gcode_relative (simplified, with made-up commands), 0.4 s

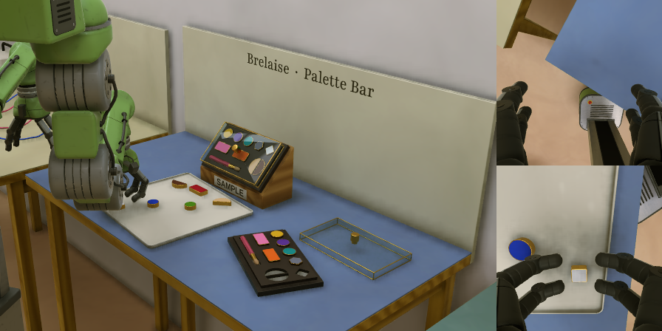R 488 -59 27, 0 0 -100, -81 58 0, 36, tips 18 -26 131, 18 26 130, -18 26 131, -18 -26 130. L 587 244 107, 0 0 -100, 0 -100 0, 126, tips 18 74 147, 18 -74 147, -18 -74 147, -18 74 147. Base. Camera -905 -784 772, 89 25 -38, 27 -96 1

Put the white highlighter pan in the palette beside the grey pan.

T1 G91 G1 X0.0 Y0.1 Z-18.2 A0.0 B0.0 C0.0 S30.2
T1 M100 (thumb) 0.0 4.0 -0.5
T1 M100 (index) 0.0 -2.8 -0.6
T1 M100 (middle) 0.0 -3.5 -0.4
T1 M100 (ring) 0.0 1.8 -0.5
